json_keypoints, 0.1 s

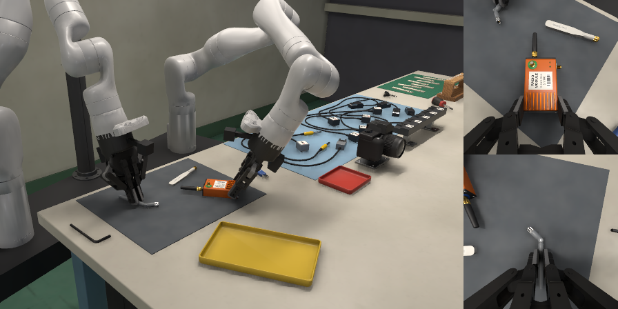R 325 -185 27, 34 0 -94, 1 -100 0, 7. L 494 -17 26, -46 -20 -87, -41 91 0, 49. Camera 973 -827 520, -48 78 -41, 85 53 2
{"right": {"points": [283.5, -184.9, 140.2, 324.4, -171.1, 27.5, 324.6, -198.4, 27.5]}, "left": {"points": [548.4, 7.8, 130.0, 479.4, 14.9, 26.1, 507.8, -48.4, 26.1]}}

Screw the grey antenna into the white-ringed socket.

{"right": {"points": [283.7, -184.2, 140.4, 324.8, -174.4, 27.6, 325.0, -194.4, 27.7]}, "left": {"points": [547.7, 7.2, 131.9, 480.7, 9.7, 28.0, 505.2, -44.7, 28.1]}}
